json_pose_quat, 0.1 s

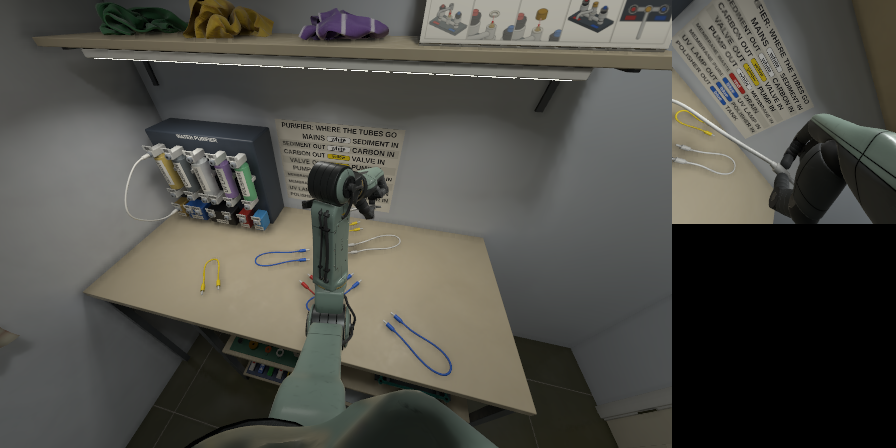R 324 -530 348, -28 -40 -87, 43 -86 26, 3, tips 23 37 129, 25 63 131, 8 54 75, -14 52 68. Base. Head -51 43. Camera 83 -64 758, 46 -57 -68, -77 -63 0
{"arm": {"position": [0.324, -0.530, 0.348], "rotation": [0.174, 0.948, 0.193, -0.181], "gripper": 0.003, "thumb": [0.023, 0.037, 0.129], "index": [0.025, 0.063, 0.131], "middle": [0.008, 0.054, 0.075], "ring": [-0.014, 0.052, 0.068]}, "base": [0.000, 0.000, 0.000], "head": [-0.884, 0.749]}

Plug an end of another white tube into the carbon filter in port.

{"arm": {"position": [0.360, -0.502, 0.339], "rotation": [0.202, 0.910, 0.317, -0.177], "gripper": 0.000, "thumb": [0.023, 0.047, 0.124], "index": [0.028, 0.049, 0.121], "middle": [0.008, 0.055, 0.075], "ring": [-0.013, 0.051, 0.068]}}
